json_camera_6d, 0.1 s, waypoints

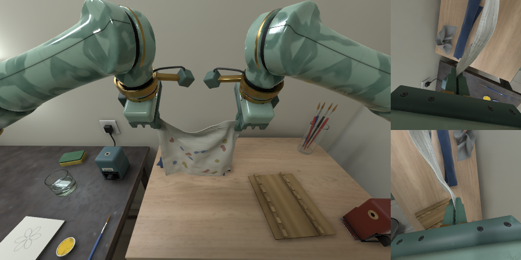R 112 -12 375, -1 50 87, 0 -87 50, 2. L -100 -18 375, 0 47 88, -1 88 -47, 2. Base. Head 0 36. Camera 1309, 0 -81 -59
{"right": {"position": [0.112, -0.012, 0.375], "rotation": [-1.000, -0.007, -0.007, 0.002, -0.868, 0.496], "gripper": 0.002}, "left": {"position": [-0.100, -0.018, 0.375], "rotation": [1.000, 0.009, -0.001, -0.009, 0.881, -0.473], "gripper": 0.002}, "base": [0.000, 0.000, 0.000], "head": [0.001, 0.629]}

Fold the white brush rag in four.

{"right": {"position": [0.112, -0.012, 0.375], "rotation": [-1.000, -0.005, -0.005, 0.002, -0.870, 0.492], "gripper": 0.003}, "left": {"position": [-0.100, -0.018, 0.375], "rotation": [1.000, 0.009, -0.001, -0.009, 0.885, -0.466], "gripper": 0.003}, "base": [0.000, 0.000, 0.000], "head": [0.001, 0.647]}
